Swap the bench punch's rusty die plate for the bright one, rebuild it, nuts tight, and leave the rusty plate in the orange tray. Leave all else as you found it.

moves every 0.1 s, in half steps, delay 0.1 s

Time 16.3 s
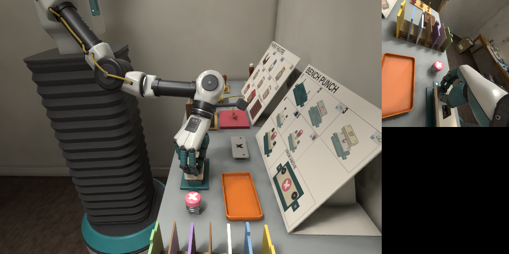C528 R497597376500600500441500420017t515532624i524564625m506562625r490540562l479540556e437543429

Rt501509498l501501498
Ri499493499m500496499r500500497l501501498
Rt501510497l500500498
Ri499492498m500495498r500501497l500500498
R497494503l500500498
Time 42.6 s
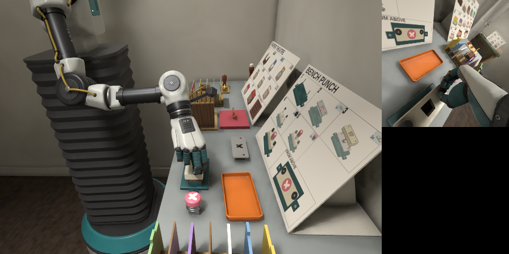C528 R496596376499600500551500414015t516532623i524563625m506561625r490541558l478541552e405550416

R498496504501384499500r500501498l500501499
R498496504501394499500
R498496504501402499500
R498496504503412500500
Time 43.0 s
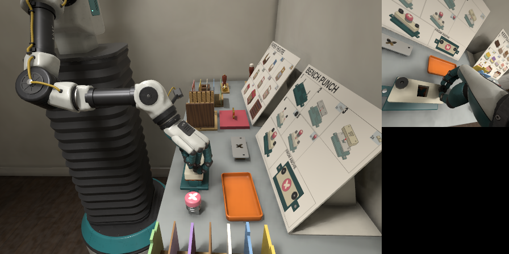C528 R496596376500600499596500471015t515533623i524564625m506562625r490542556l478542551e394540400

R499496501503418500500
R499496501503422500500
R497496503501422501500
R497496503501424501500
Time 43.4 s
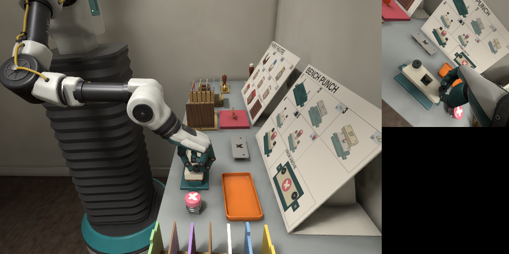C528 R496596376500600499597500525015t515533623i524563625m506562625r490542556l478542551e398532392

R497496503501424501500m500492497r500501500
R497496503503420500500
R499496501501416501500
R497496503501414501500t501509497m500494497
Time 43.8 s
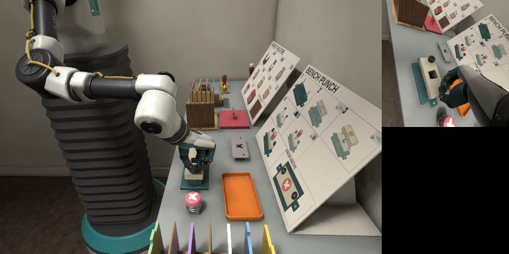C528 R497596375500600499570500571015t515532623i524563625m506561625r490543556l478542551e413531394

R497496506501430501500t500504499i499497499m500498499
R496496504501456501500t500499500i500501500m500501500
R494496503500490500500t500498500i500504500m500504500
R494496503499516501500t500498500
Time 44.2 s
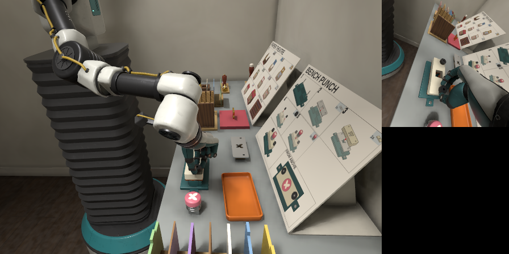C528 R497596376500600500544500590019t515530624i524565625m506562625r490543556l478542551e427528399

R494496500499548501500m500503500
R497496500499576501500i500499500
R497494503499590499500i500499500
R497494506500588497500
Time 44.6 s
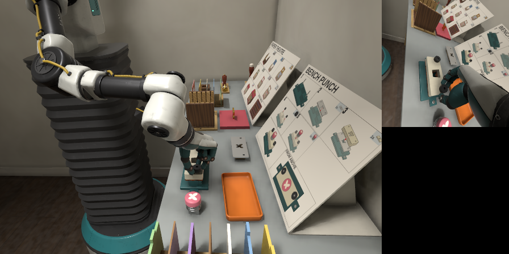C528 R496596375499600499578502563022t515529624i524566625m506566625r490543556l478542551e410531393

R500494506500582497500i500499500m500499500
R501496504500578497500
R501496504499578499500
R501496504500578497500m500498500
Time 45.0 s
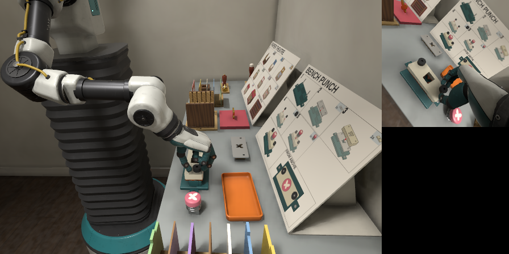C528 R496596376499600500599501514022t515529624i524566625m506566625r490543556l478542551e397533393

R501496504500580497500m500498500
R500496503499586499500
R500498503499592501500m500499500
R501498504499600501500
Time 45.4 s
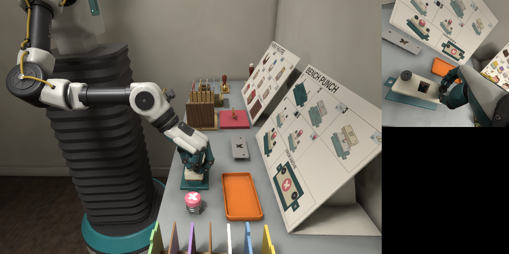C528 R496596376500600500591500458022t515529624i524566625m506565626r490543556l478542551e395542402

R501498504500610500500
R500498503497618500500
R501498501499620501500
R503498503499620501500m500500499
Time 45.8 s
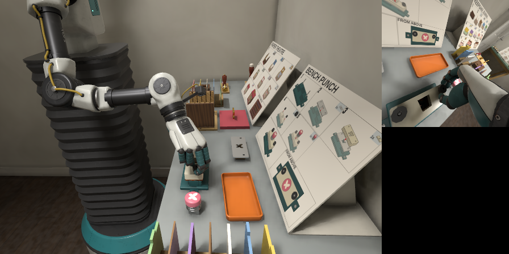C528 R496596376501600500535500406022t515529624i524566625m506565626r490543556l478542551e408551419

R503498503500618503500t500500501i500502501m501497500r500498505l500498504
R501498504500620503500t500502501m501496500r500498510l501497508
R501496504500618503500t500503500r500498509
R500494503499586501500t500501500i500499500m500499500
